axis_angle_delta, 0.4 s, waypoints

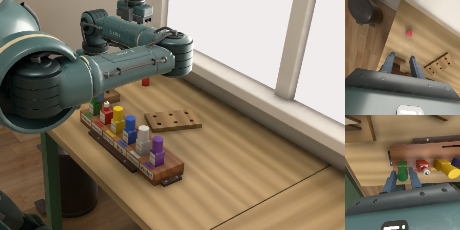R 342 83 96, -1 0 -100, 17 -99 -1, 33. L 566 229 166, 0 0 -100, 23 -97 0, 40. Base. Camera -242 -943 699, 57 67 -49, 79 -61 7

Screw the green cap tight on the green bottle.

right position: 0.0 0.0 0.0; rotation: 0.00 -0.01 1.00 52.2
left position: 0.0 0.0 0.0
base: 0.0 0.0 0.0
